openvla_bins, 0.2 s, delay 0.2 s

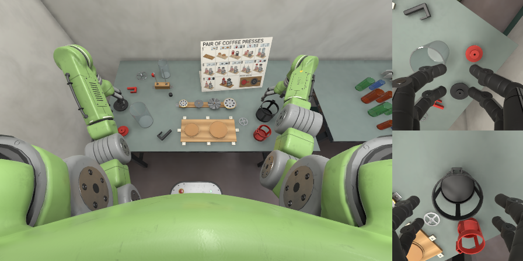R 431 -155 838, 0 40 92, 84 50 -22, 105, tips 18 -61 147, 18 60 146, -18 60 146, -18 -60 146. L -376 -115 699, 0 40 91, -87 46 -21, 31, tips 19 24 147, 18 -23 147, -18 -24 147, -18 24 146. Base. Head 0 66. Camera 853, 0 -40 -91

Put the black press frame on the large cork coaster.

128 136 147 126 128 128 212 128 128 128 128 128 128 128 128 128 128 128 128 128 128 128 128 128 128 64 128 128 128 128 128 128 128 128 128 128 128 128 128 128 128 128 128
